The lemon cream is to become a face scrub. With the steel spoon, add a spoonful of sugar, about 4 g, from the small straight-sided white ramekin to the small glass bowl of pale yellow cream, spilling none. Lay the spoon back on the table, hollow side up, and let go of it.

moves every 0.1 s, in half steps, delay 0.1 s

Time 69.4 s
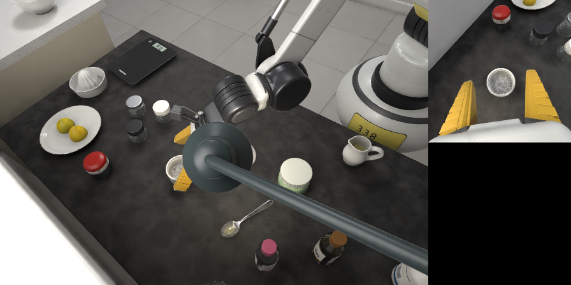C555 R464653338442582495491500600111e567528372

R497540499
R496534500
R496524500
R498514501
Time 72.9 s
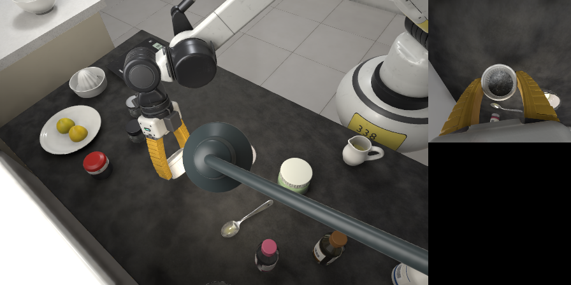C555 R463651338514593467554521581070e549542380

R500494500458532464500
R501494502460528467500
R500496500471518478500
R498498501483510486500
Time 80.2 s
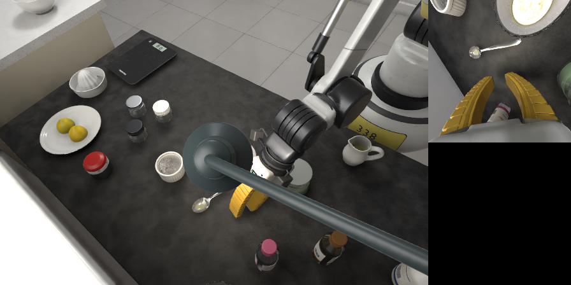C555 R503658310461589475580546539028e579523365

R493500505460588474500
R493500505460586474500
R492498506460586474500
R492498508460588474500
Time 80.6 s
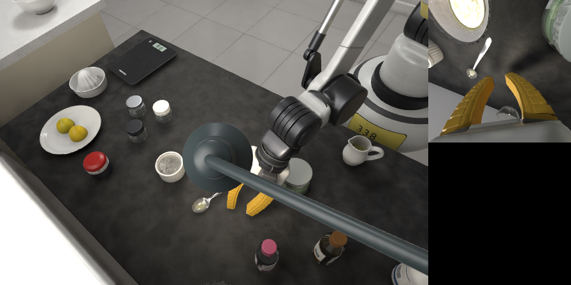C555 R502657312462589474588527461028e578523366

R493498505461588471500
R495500504461588471500
R493500505461586471500
R493498505462586473500
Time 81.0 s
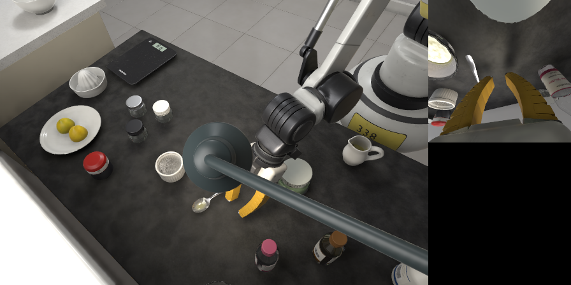C555 R500657313463589473554497416028e578523367

R492498506461588471500
R493498505461588471500
R493498505463586470500
R494498507463588470500
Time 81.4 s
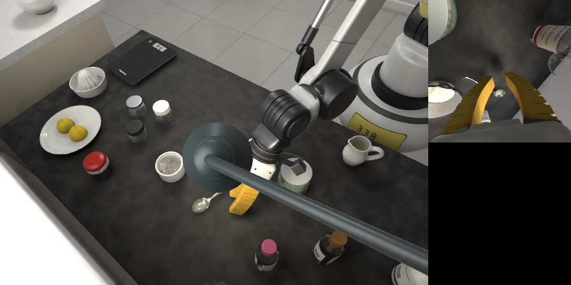C555 R499657314463589471491466406028e577523368

R494498507463588470500
R493500505461588471500
R493500505461588469500
R493498505462588468500
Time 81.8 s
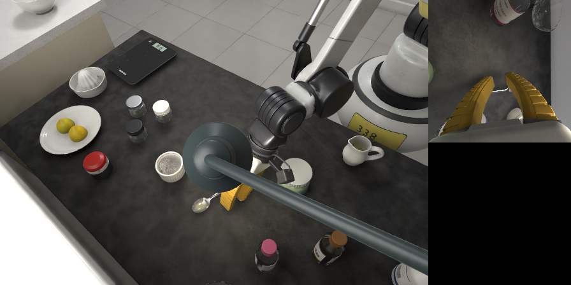C555 R498656315464589471431453444028e577523369

R493498505464586468500
R493498505464588468500
R494500507465586469500
R494502507466582471500
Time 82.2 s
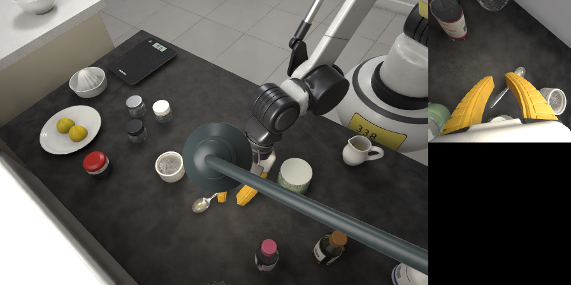C555 R496656316466589469406471519028e576523370

R493504505468578472500
R494506502474562476500
R498510501482542484500
R499510503490524491500
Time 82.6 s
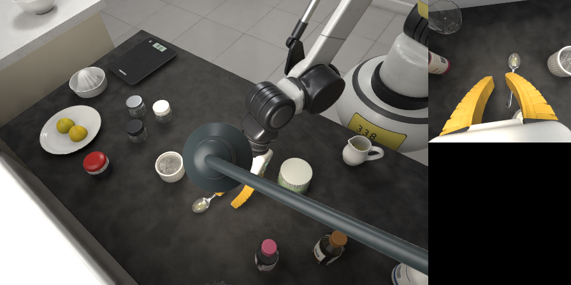C555 R495657317466588468423494564028e575523370

R499506503496510495500
R500502500
hold
hold
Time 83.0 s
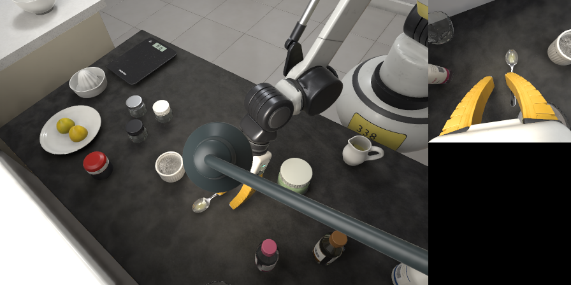C555 R495658318466588467431501572028e573524370

hold
R491498508500504500500
R481496517500508500500
R473498523500510500500
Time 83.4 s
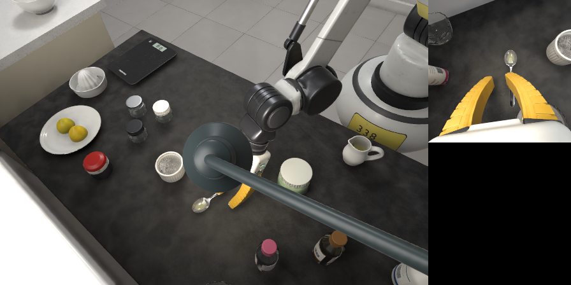C555 R494658318466588468432500574028e573524370

R473500523501508502500
R480502515501506502500
R491504508
hold
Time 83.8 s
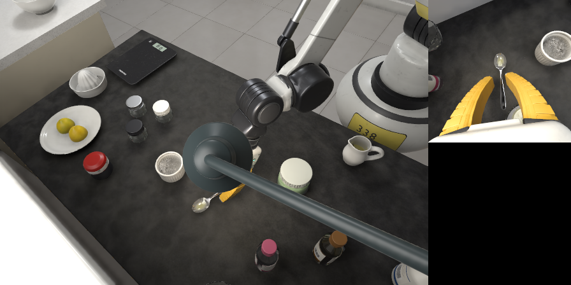C555 R489658322464588470436500577028e572525371

hold
hold
R500500500
R500504500
R501508502500502500500
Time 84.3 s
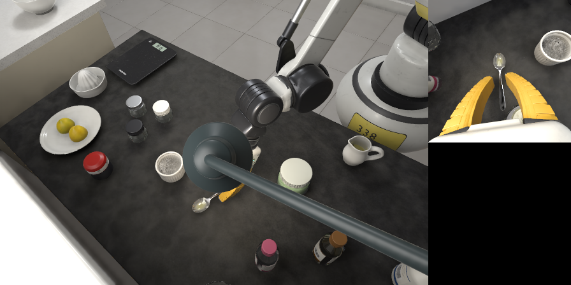C555 R489658323463588470436500577028e571525371

R501510502
R501510502
R498510501
R498512501
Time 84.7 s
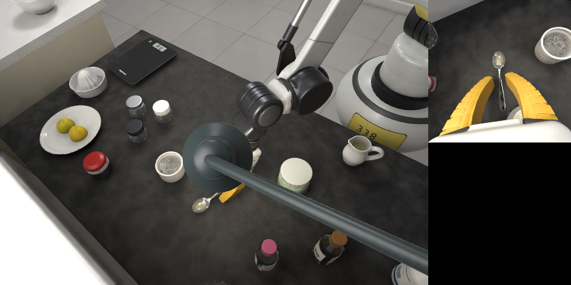C555 R489660323463588470437500578028e570526371

R501510502
R501508502
R500506500
R499506498
